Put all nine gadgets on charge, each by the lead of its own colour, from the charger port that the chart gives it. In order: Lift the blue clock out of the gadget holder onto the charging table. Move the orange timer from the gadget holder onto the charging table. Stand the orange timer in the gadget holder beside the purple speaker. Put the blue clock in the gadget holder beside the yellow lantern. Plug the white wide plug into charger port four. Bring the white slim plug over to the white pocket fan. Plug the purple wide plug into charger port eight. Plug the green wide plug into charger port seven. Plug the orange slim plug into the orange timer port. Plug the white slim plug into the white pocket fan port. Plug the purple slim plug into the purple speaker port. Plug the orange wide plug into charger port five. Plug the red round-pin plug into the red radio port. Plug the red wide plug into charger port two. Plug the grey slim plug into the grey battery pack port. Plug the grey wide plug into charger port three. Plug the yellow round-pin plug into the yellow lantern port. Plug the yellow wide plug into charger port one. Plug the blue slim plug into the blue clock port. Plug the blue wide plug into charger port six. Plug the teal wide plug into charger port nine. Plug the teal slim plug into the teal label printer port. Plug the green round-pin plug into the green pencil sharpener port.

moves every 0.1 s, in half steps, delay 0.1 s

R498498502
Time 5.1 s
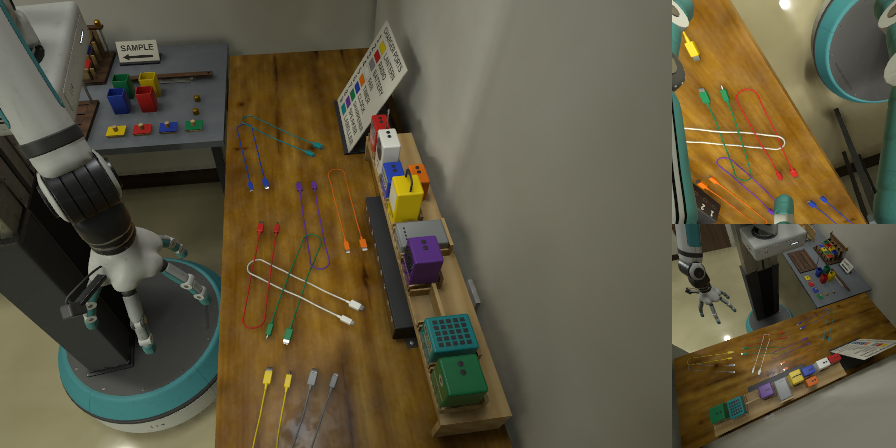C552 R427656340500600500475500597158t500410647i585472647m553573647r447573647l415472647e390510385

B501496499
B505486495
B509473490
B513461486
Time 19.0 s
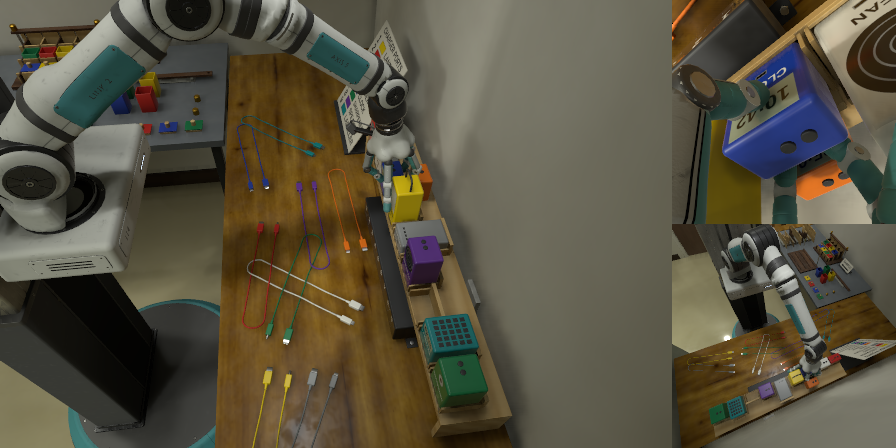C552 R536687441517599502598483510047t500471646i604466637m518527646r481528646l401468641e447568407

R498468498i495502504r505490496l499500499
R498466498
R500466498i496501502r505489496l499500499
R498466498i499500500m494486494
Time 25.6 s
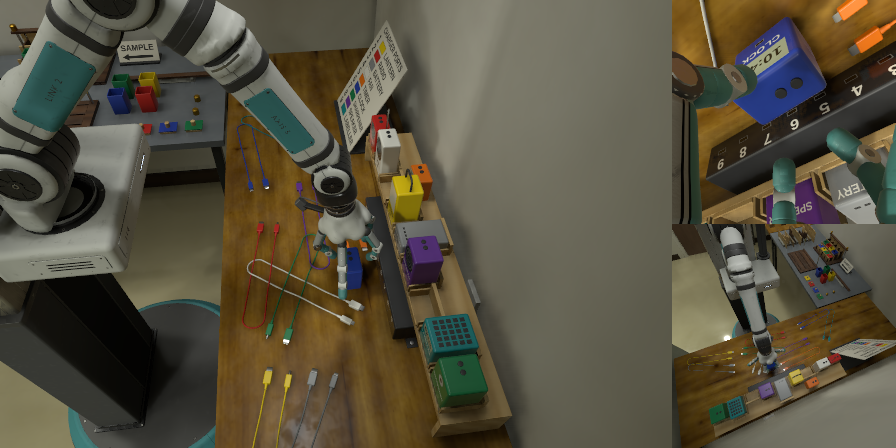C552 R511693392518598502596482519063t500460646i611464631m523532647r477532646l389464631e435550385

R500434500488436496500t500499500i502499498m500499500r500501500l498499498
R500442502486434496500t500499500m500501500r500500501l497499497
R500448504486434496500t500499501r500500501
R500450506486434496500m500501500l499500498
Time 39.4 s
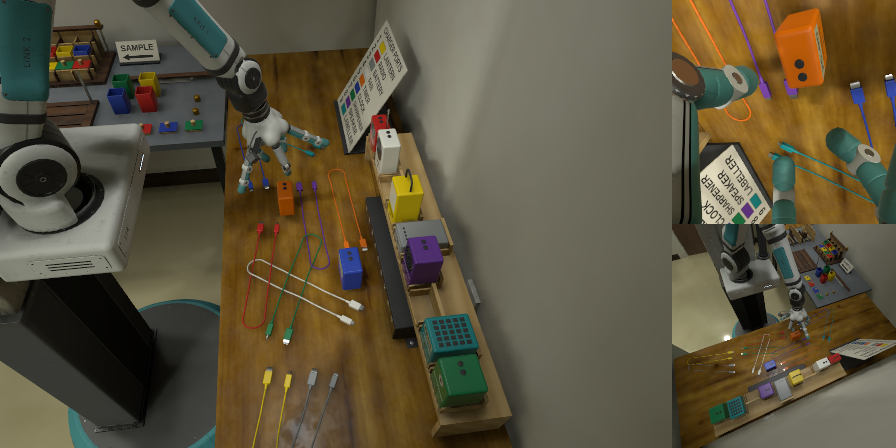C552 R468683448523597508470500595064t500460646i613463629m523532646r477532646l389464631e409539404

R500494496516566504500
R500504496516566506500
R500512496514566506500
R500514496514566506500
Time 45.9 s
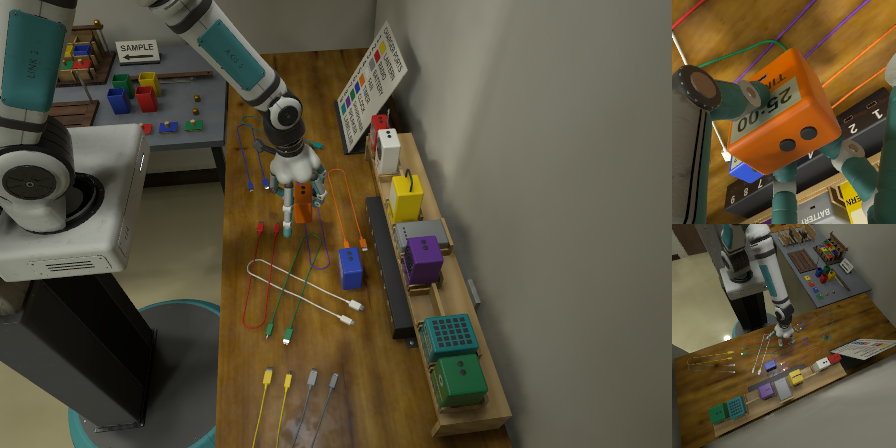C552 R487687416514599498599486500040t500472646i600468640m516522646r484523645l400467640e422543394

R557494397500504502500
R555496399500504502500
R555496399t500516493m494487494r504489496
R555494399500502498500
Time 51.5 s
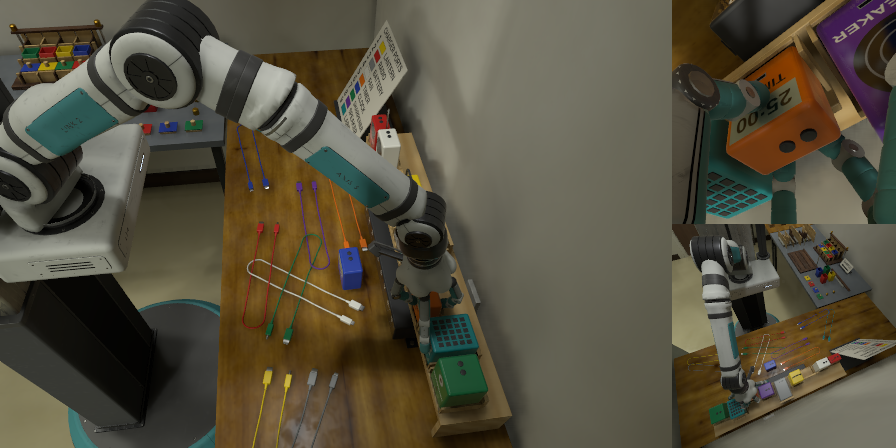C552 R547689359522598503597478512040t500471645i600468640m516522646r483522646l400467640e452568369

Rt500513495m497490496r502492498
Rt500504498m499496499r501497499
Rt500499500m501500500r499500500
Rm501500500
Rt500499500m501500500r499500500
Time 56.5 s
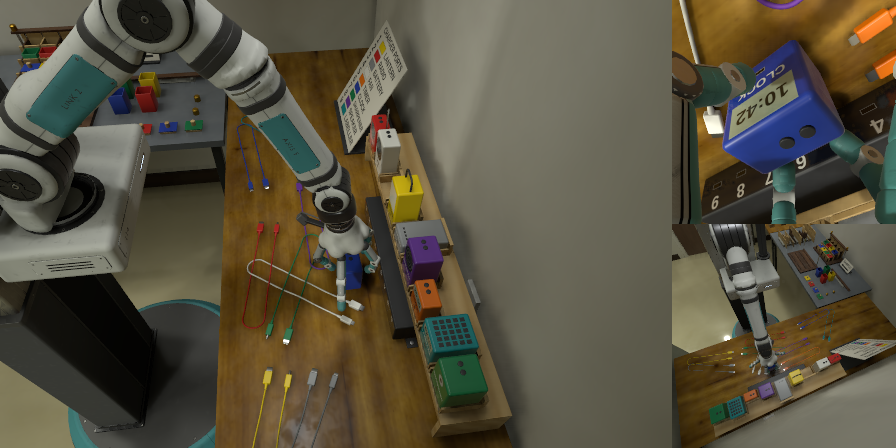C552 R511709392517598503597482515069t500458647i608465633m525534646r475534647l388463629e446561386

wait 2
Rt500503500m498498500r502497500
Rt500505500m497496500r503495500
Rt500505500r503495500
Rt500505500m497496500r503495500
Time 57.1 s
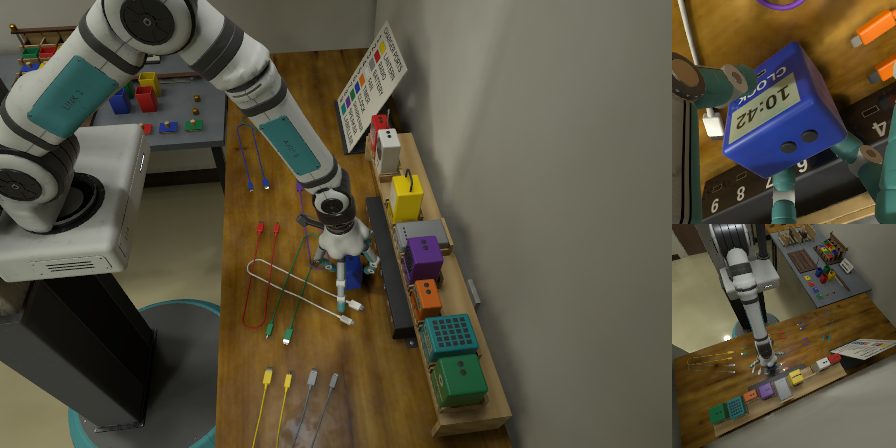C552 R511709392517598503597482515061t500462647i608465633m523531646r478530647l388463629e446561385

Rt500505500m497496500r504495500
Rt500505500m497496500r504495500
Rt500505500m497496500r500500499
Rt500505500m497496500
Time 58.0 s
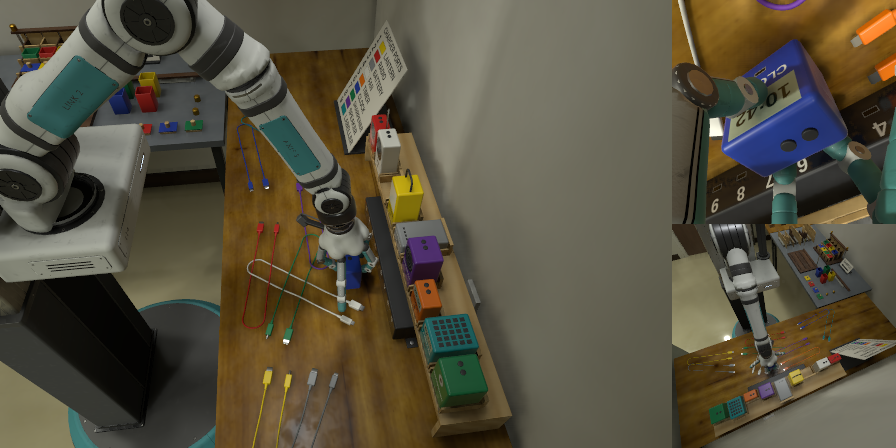C552 R511709392517598503597482515047t500469646i607465634m519526646r482526646l392465633e446561385

R498490500i494502505r508487495l506502505
R498482500i494502504r507487495l506502505
R500474498i494502504l506502504
R500464498r507487494l506502504
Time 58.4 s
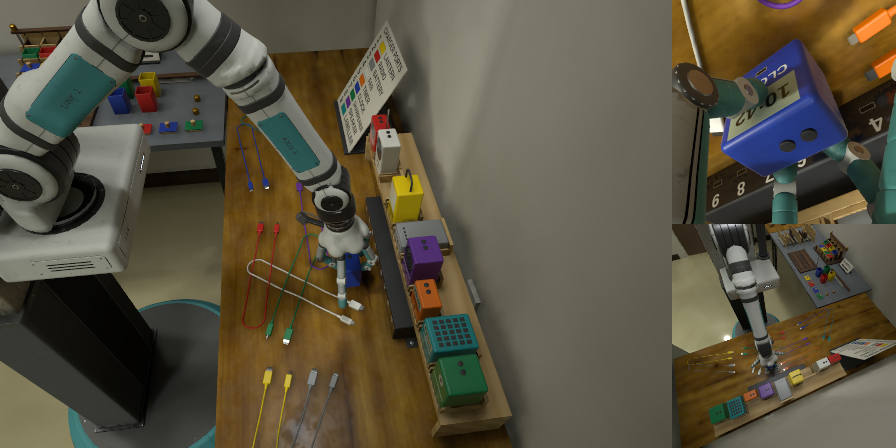C552 R511706392517598503597482515046t500469646i600468640m518526646r483525647l399467639e445559385

R498454498i495502503m494488495l506502504
R498450498i495501503l506502504
R498450498
R498462498i496501502
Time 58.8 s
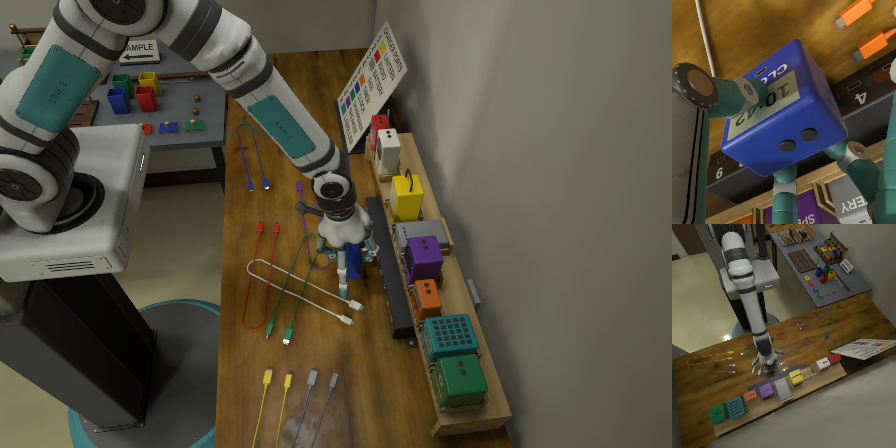C552 R511696392518598503597482515046t500469646i595469643m518525646r483525646l406469643e439553385

R498480498
hold
R500498500i498501501r506486494
hold
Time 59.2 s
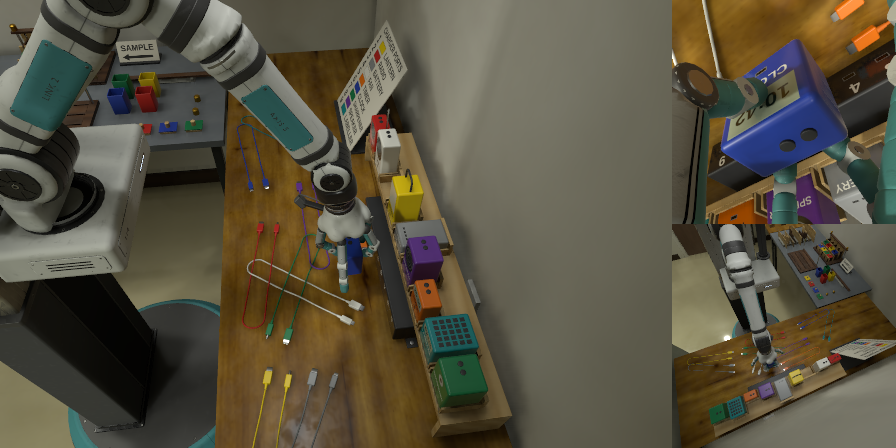C552 R511694392517598503597482515046t500469646i592470644m518525646r483525646l406470644e437552385

R498490506
R498476516i498501500m495488496
R497468542
R496470574500504502500
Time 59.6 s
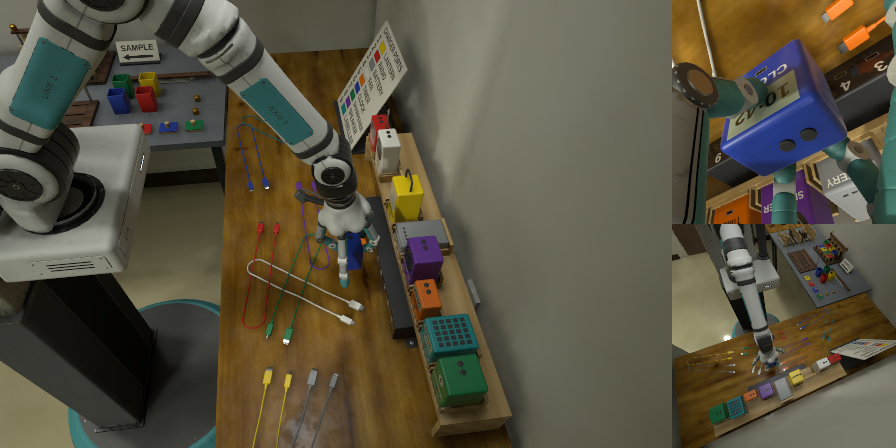C552 R510690399517598503597483514046t500469646i589471645m518525646r482525646l407470644e435550387

R498476594500510502500
R497482600500514504500
R500482598500516502500
R500484598500518500500
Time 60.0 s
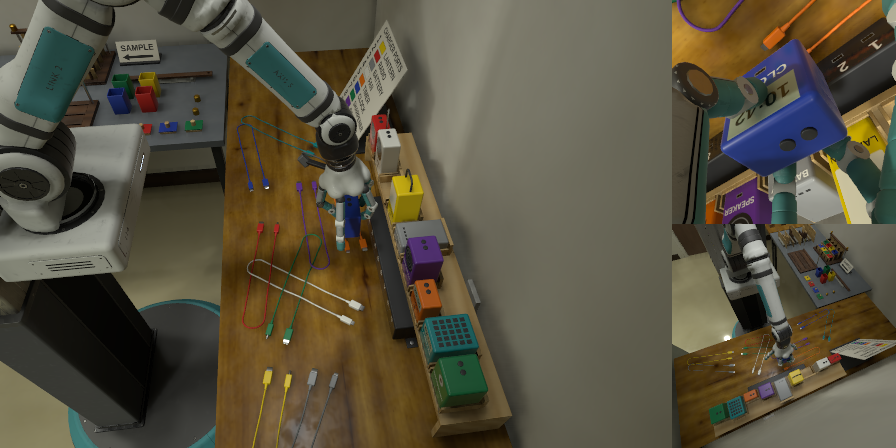C552 R510686418516599500599484505046t500469646i589471645m518525646r483525646l407470644e433550397

R510486594502516498500
R528488589502512498500i500500501m496487495r506486494
R540492567502508498500
R547498535
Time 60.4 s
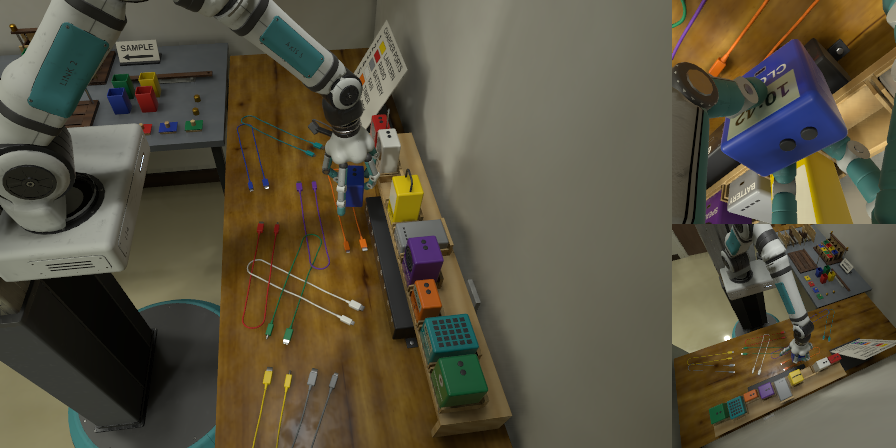C552 R517685438517599499598483495046t500468646i590471645m519525646r483525646l407470644e436555405

R542502509
R534502499
R526500499
R520498503r505486494
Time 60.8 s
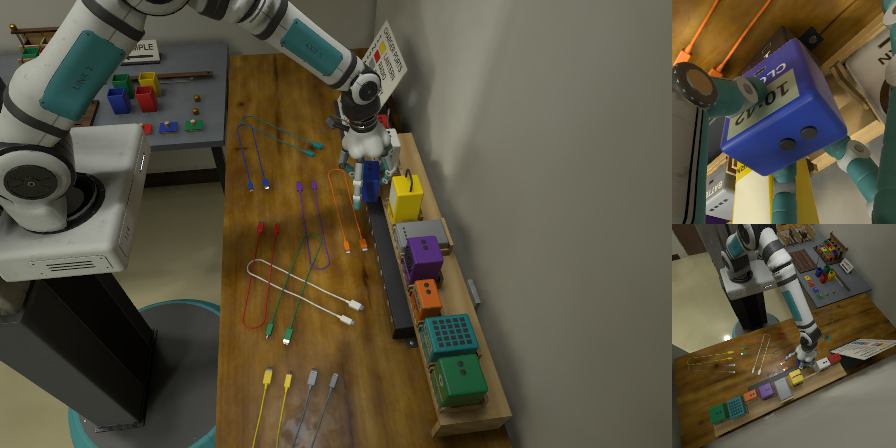C552 R524686439517599499598483495046t500468646i589471645m519525646r483525646l407470644e440560406

R514496504500500498500
R508496508
R502496508500498500500
R500496508500496500500
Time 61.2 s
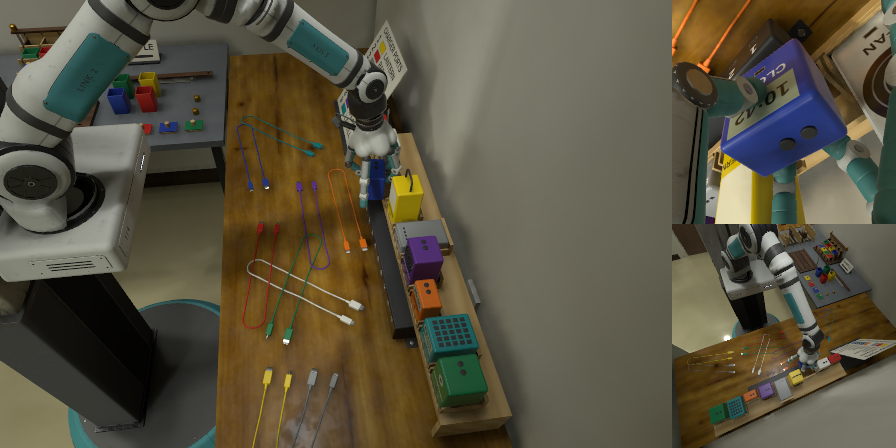C552 R526685440517599499598483496046t500468646i589471645m519524646r483524646l407470644e441561407

R500498504500492498500
R502498500502484498500
R506498498502478500500m497488495r504487495
R506498496502476500500
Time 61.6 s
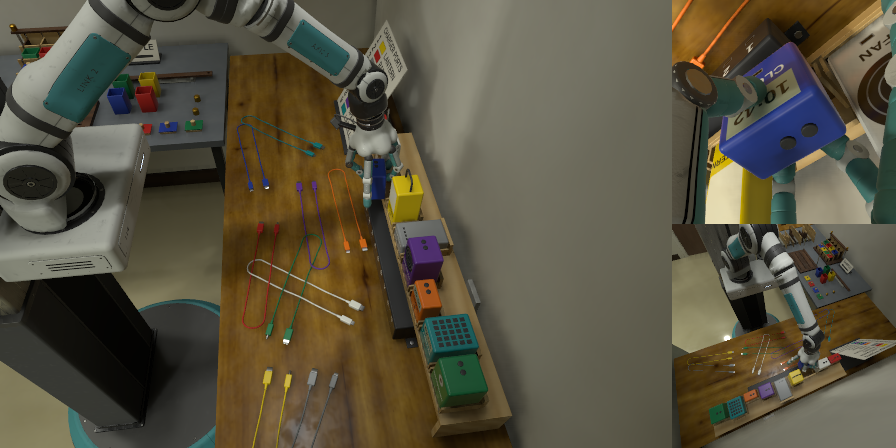C552 R527685441517598501598483506045t500468646i589471645m518524646r483523646l407470644e442562407

R508498496500480500500
R510496496
R512496498
R512496498502504500500t501517492m498487495
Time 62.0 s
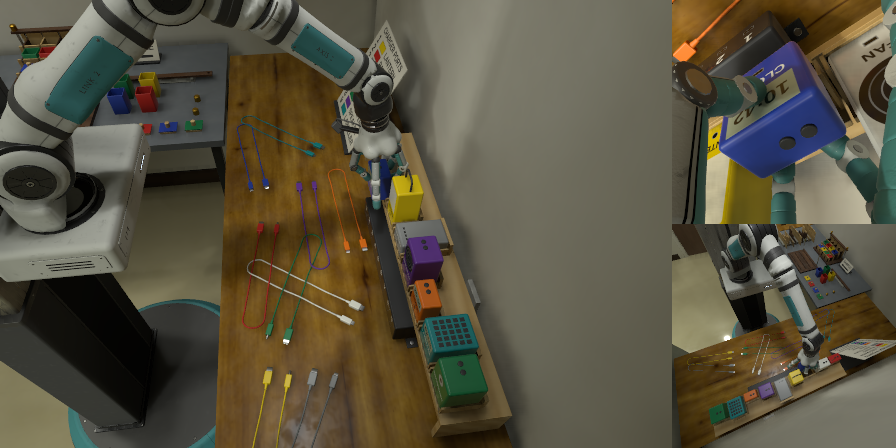C552 R530686441517599502597483515045t500468646i589471645m518524646r482523646l407470644e443563407

R508496496
R504496498
R502496498
hold
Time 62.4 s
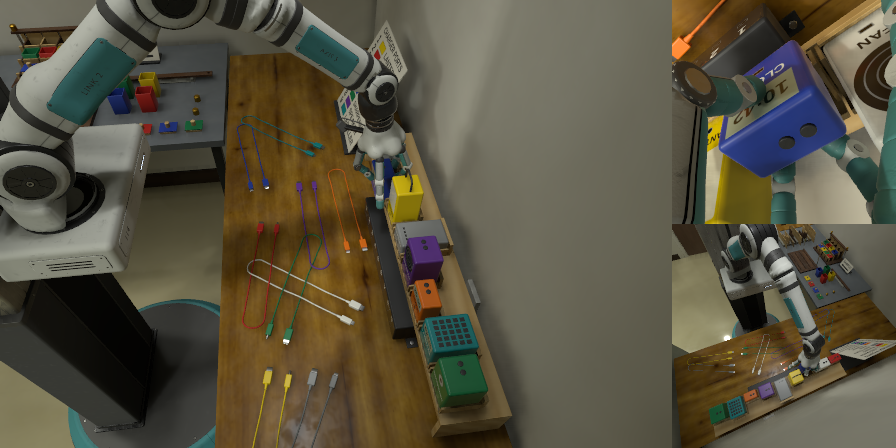C552 R531685441517599502598483513045t500467646i589471645m519524646r483523646l407470644e444564407

R498498498
Rm498488496r502488496
hold
R504496498
R512496500
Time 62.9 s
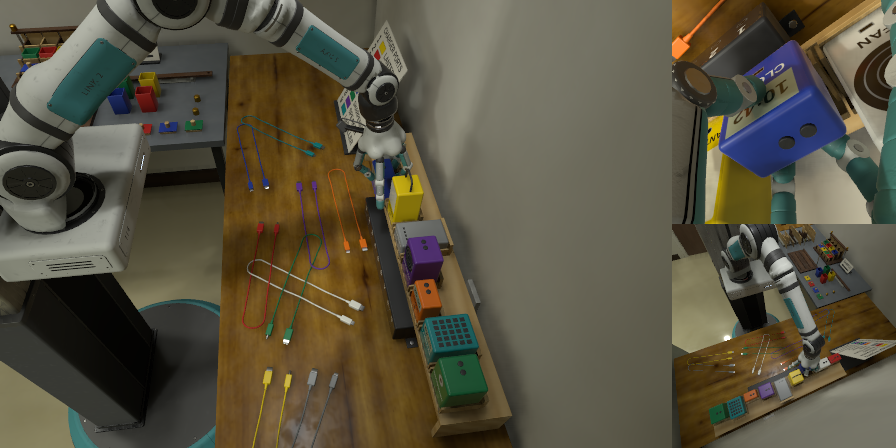C552 R531686440517599502598483513045t500467646i589471645m519524646r483523646l407470644e444564407

R518496500
R522496501
R518498500500502496500
R512498500502502490500
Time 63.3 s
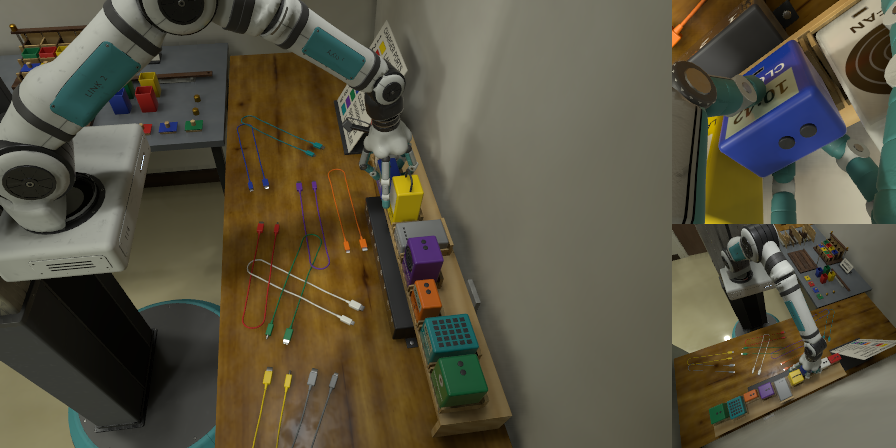C552 R536686441518598502598482513045t500467646i589471645m519524646r483523646l407470644e446567407

R506498500502500488500
R502500500502500488500
R502504500502500492500
R502508500t501518493r501487496
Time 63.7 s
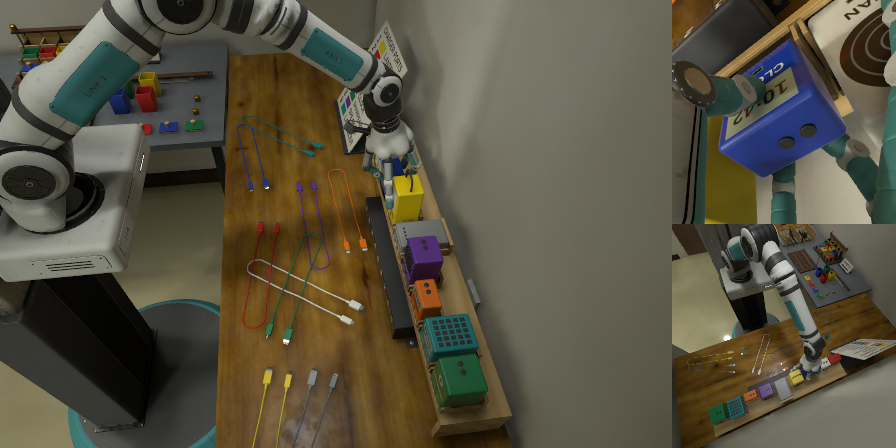C552 R537686441524597504596475513045t500467646i589470645m519523646r483523646l406469644e445566407

R502512500
R502508500500500502500t501519493
R502504500500500504500t501519492m499489496
R502504500
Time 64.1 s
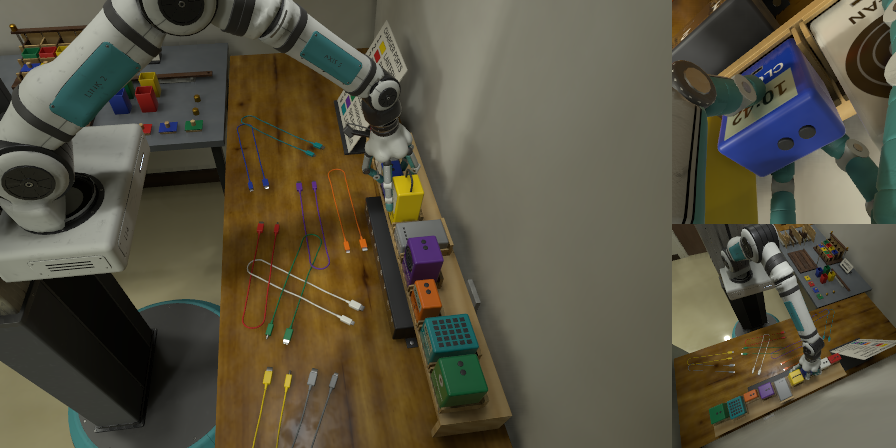C552 R537688441523597503596477513045t500467647i590470645m519523646r482523646l406469644e447567407

hold
hold
R500504500t501509497i500501500m500494498r501494498l500501500
Rt500499500i500501500m500499500r500499500l501500500
Ri499500500m501500500r499500500l501500500
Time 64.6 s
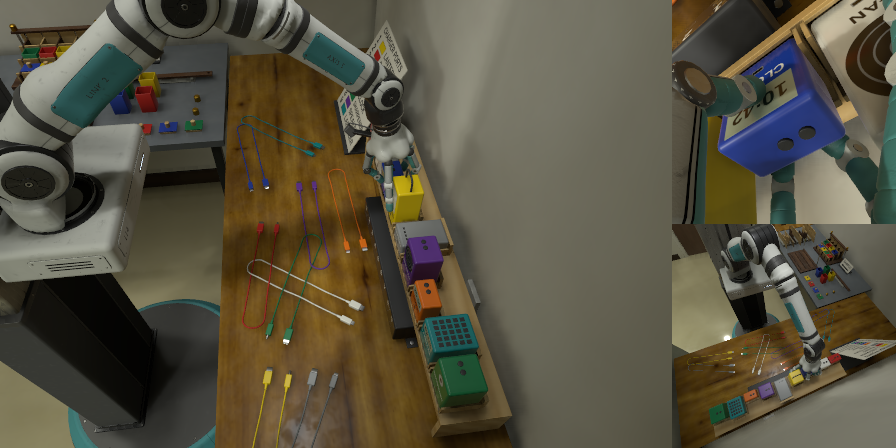C552 R537688441522597503597478513046t500467647i590469645m519524646r482524647l406468643e447567407

Ri500501500m501500500r499500500l500501500
Rt500499500i500501500m501500500r499500500l501501501
Rm502501500r499501500
Rt500495500i501501500m504504500r497504500l500501501
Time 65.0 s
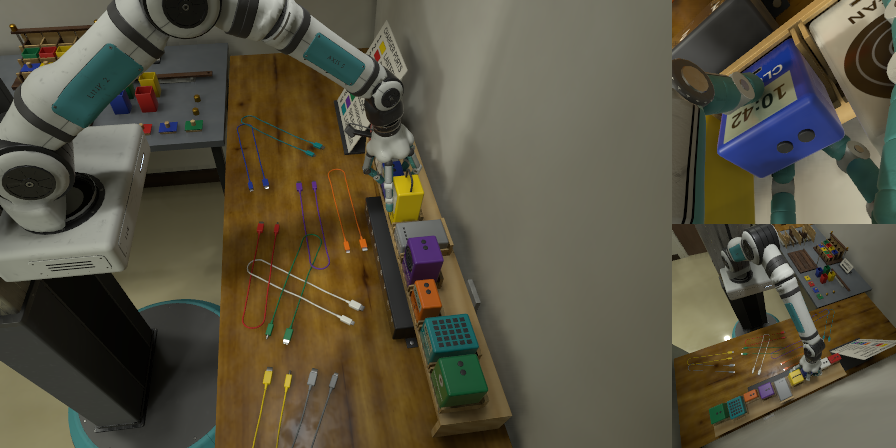C552 R537688441522597503597477513050t500465647i590468644m519525646r481525647l406467643e447567407

Rt500491500i509500495m507508500r494509499l494500497
Ri518497489m506508500r494509499l485498490
Rt500497500i515498491m503506500r496506500l484498488
Ri514496489r499503500l487498489
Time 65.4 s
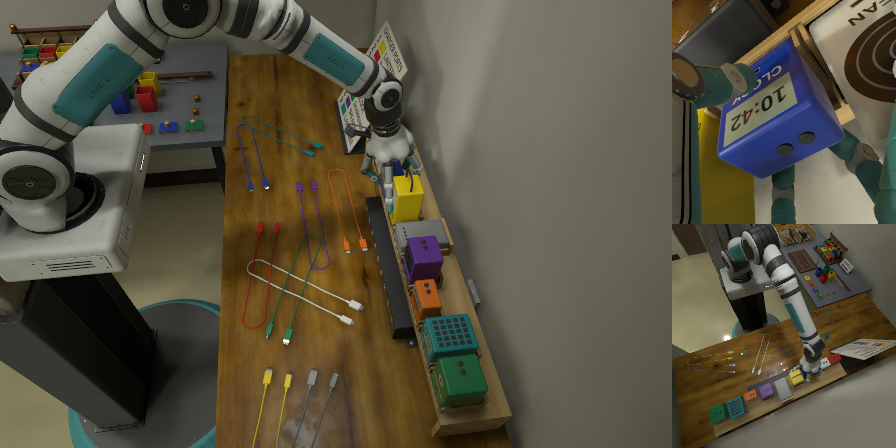C552 R537689441523597503597477513068t500456647i602467638m525533646r475533646l397466638e447567407

Ri508497493m500501500r500501500l494498494
R498492498l497498497
R498480498
R498466498
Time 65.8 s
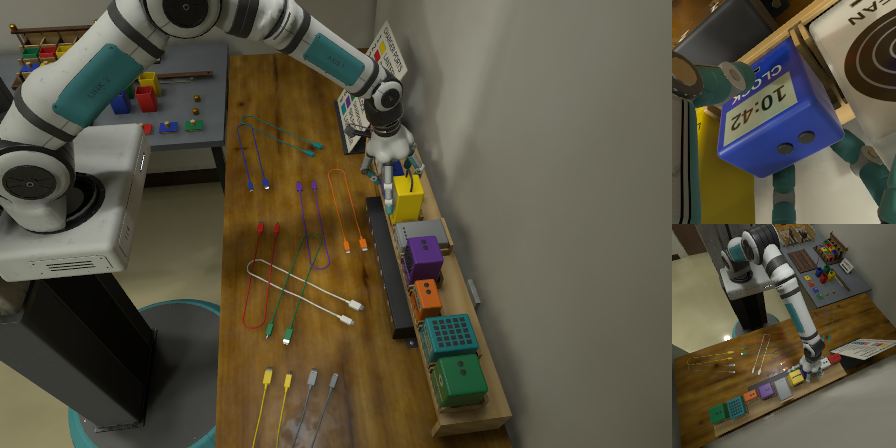C552 R537688441523597503597477513070t500457647i612464630m525534646r475535646l387464629e446567407

R498452498
R498458498
R498478498
R500494498
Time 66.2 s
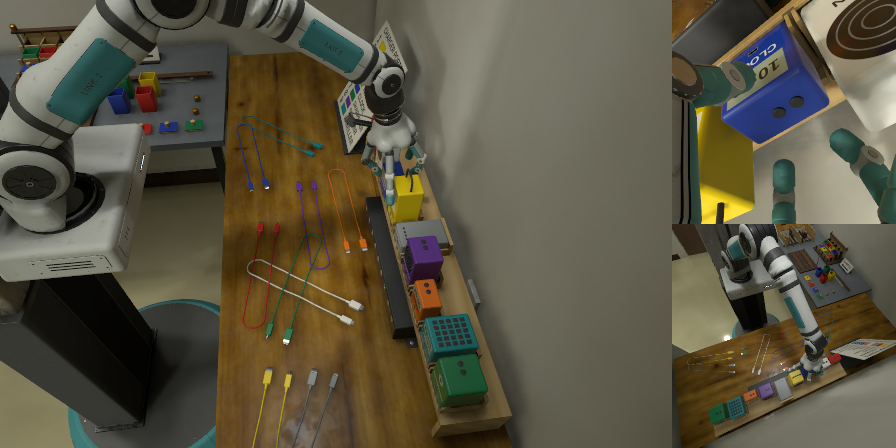C552 R537680441523597503596477513070t500457647i612463629m525535646r475535646l387463629e444563406

hold
hold
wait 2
R498498496
hold
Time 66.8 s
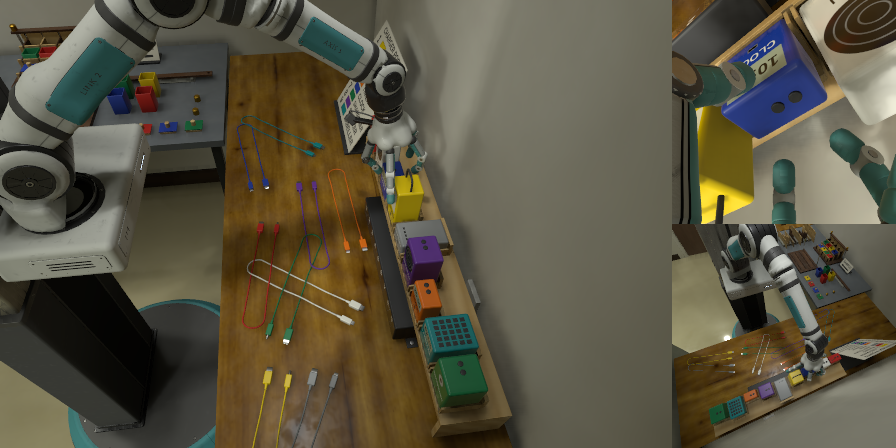C552 R537680441523597503597477513070t500457647i612463629m525534646r475535646l387463629e444563406

hold
hold
R474498495498500502500
R446498491498502504500
R418496488498502504500
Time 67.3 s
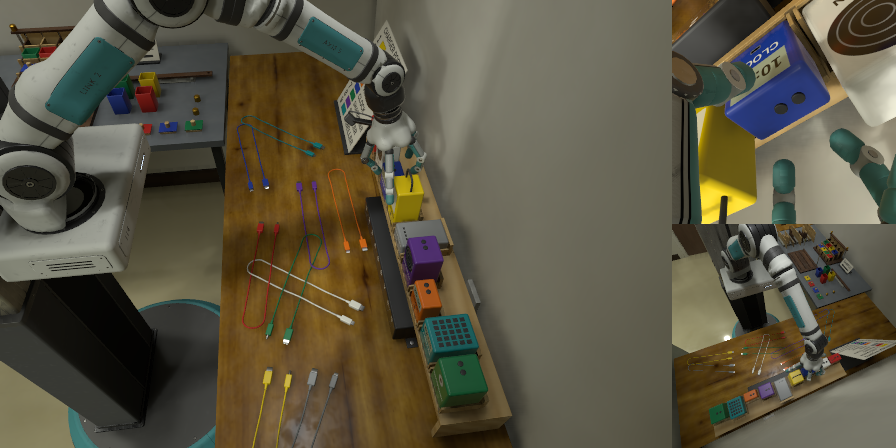C552 R534680441521598502597478513070t500457647i612463629m525534646r475535646l387463629e441560406

R398496485498502502500
R386496485
R386496483500502500500
R386494483500502498500
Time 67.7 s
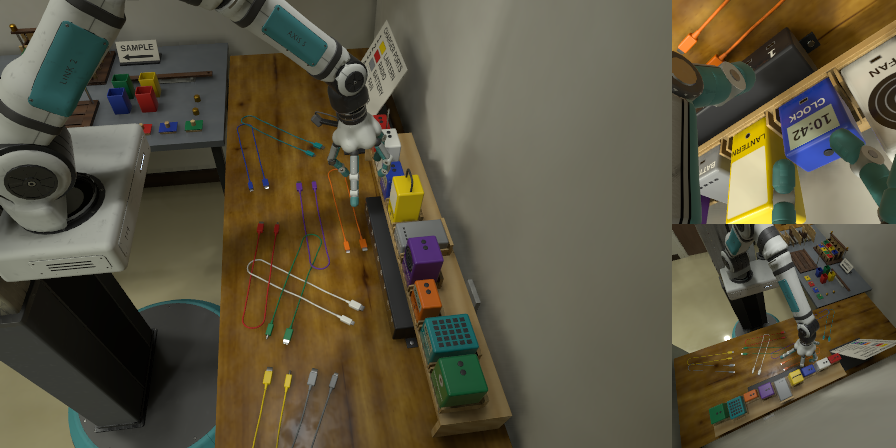C552 R512679438521598501597479512070t500457647i612463629m525534646r475535646l387463629e428549403

R386494483
R386494483502500500500
R392494483502498500500
R412494486502498500500
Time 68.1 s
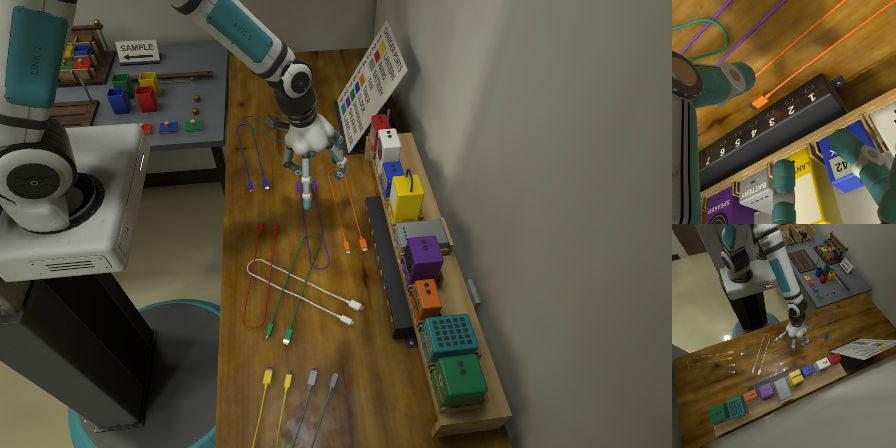C552 R487678435523597502597477511070t500457647i612463629m525534646r475535646l387463629e413540399

R436494490502498502500
R466498495500498502500
R490498498
hold
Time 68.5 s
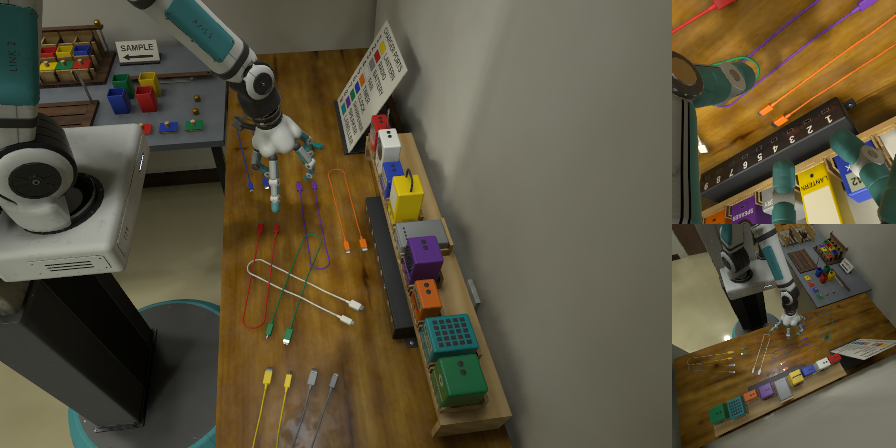C552 R476678433523597503597477512070t500457647i612463629m525534646r475535646l387463629e408537397

hold
hold
hold
Rt500498501i499500501m501502501r499502501l501500501
Rt500486503i493502506m508511503r492511503l508502506
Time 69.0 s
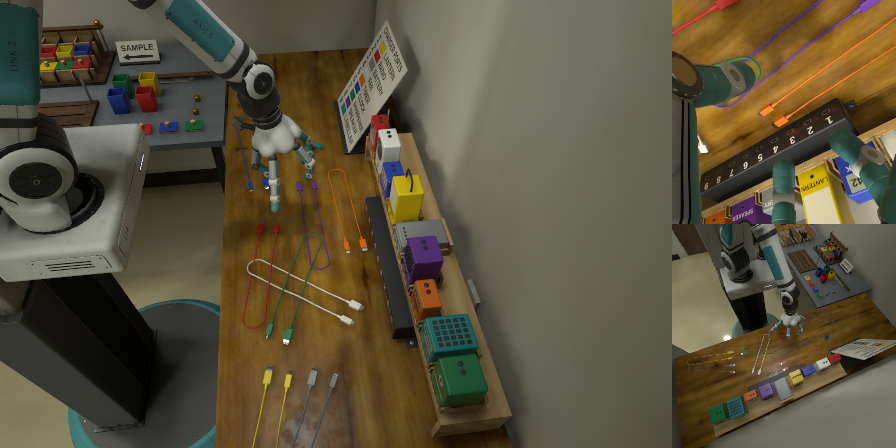C552 R476678433522597503597478512070t500457647i612463629m525535647r475535647l387463629e408537397

Rt500472504i483506513m518525504r482524504l517506513
Rt500459499i477508515m523532500r477532500l523508514
Rt500470497i480507511m520527496r480527496l520507511
Rt500481496m512516496r488516496
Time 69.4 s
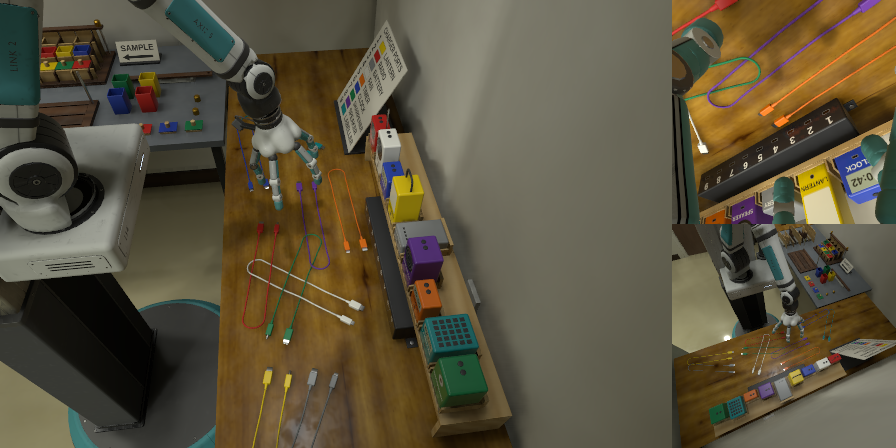C552 R476678433522597503597478512147t500417649i591471644m548566649r452566649l409471644e408537397

Rt500491498
hold
Rt500499500i499500501
Rt500501500 B496499500
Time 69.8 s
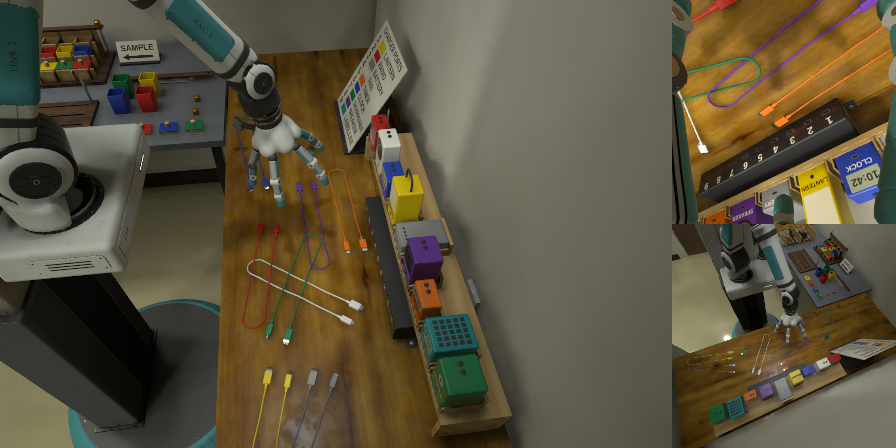C552 R476678433522597503597478512158t500409647i586472646m553573647r447573647l414472646e408537397

B486498500
B476497500
B475497500
B486498500
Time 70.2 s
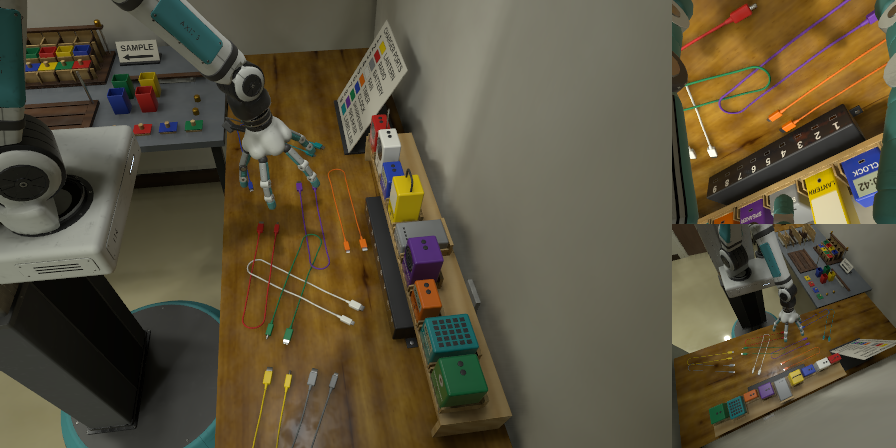C552 R467677431522597503597477512158t500410647i586472647m553573647r447573647l414472646e399537395

hold
hold
hold
hold
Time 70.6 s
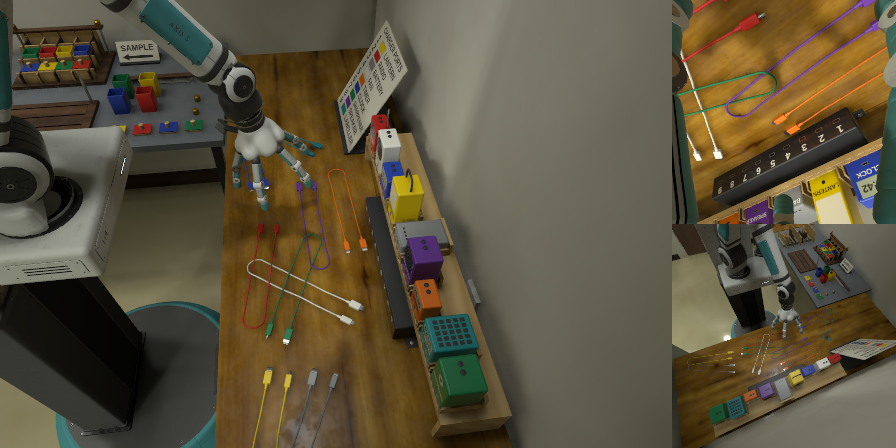C552 R468678431522598503597478513158t500410647i586472647m553573647r447573647l414472646e399537395

hold
hold
hold
hold
hold
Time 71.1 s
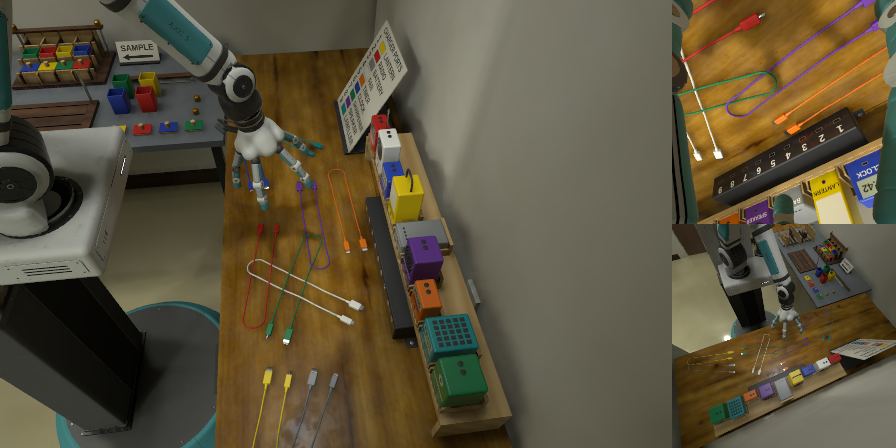C552 R468678431522597503597478512158t500410647i586472647m553573647r447573647l414472646e399537395

hold
R498496498e492506496
Re486512492
Re486514492
Re486514492
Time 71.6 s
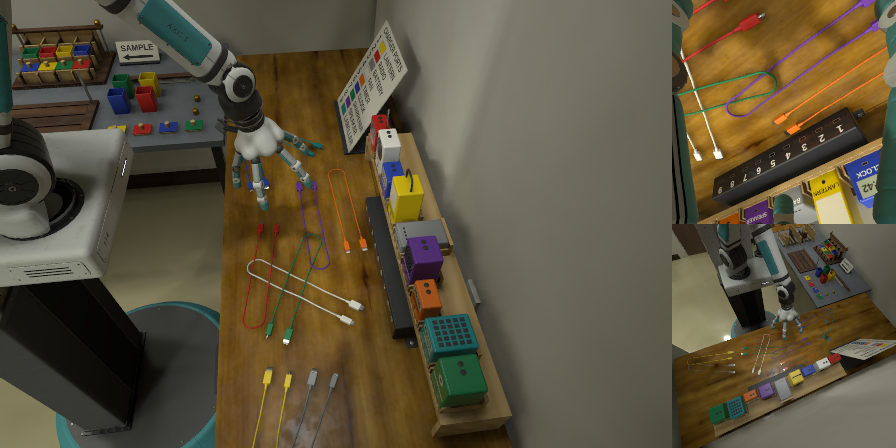C552 R467678431522597503597478512158t500410647i586472647m553573647r447573647l414472646e397539393

Re484516490
Re480520488
Re478524487
Re478526485
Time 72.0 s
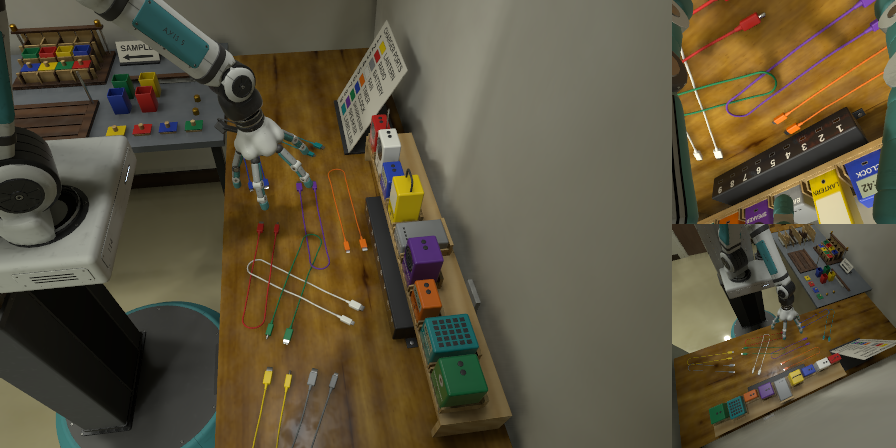C552 R467678431522597503597478512158t500410647i586472647m553573647r447573647l414472646e393544391

Re476528485
Re476530485
Re476532485
Re476534485
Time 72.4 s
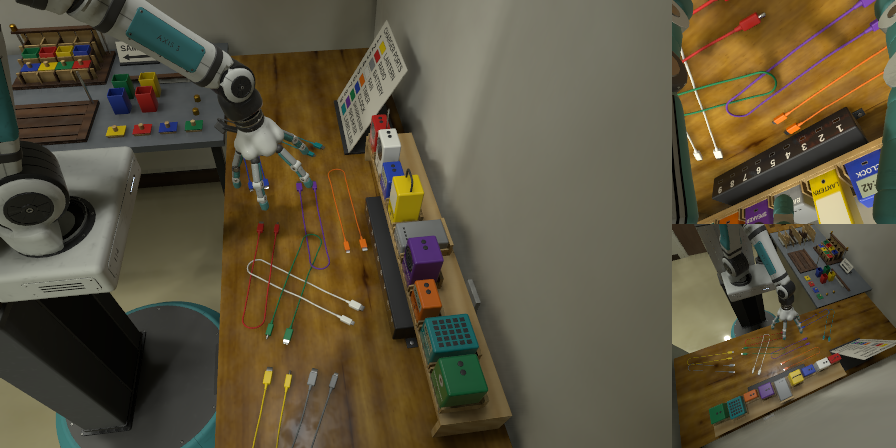C552 R467677431522597503597478512158t500410647i586472647m553573647r447573647l414472646e388550388

Re476536485
Re476536485
Re478536485
Re478536487
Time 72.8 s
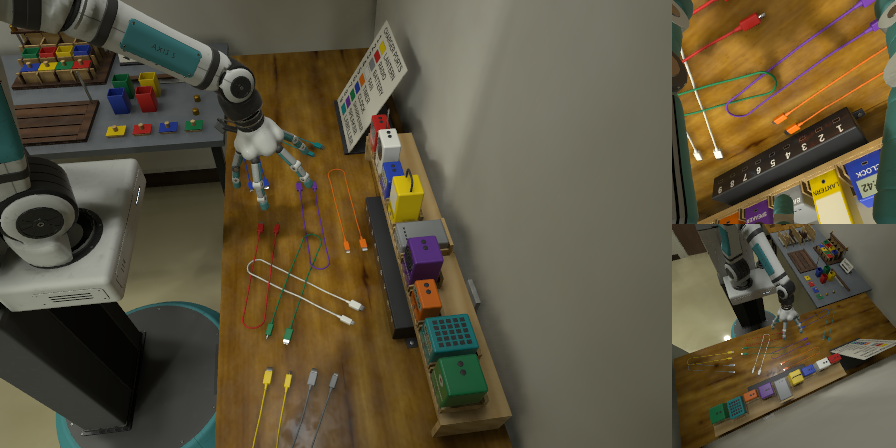C552 R467677431522597503597478513158t500410647i586472647m553573647r447573647l414472646e383558384

R500498498e480538488
Re480538488
Re482538488
Re482538490
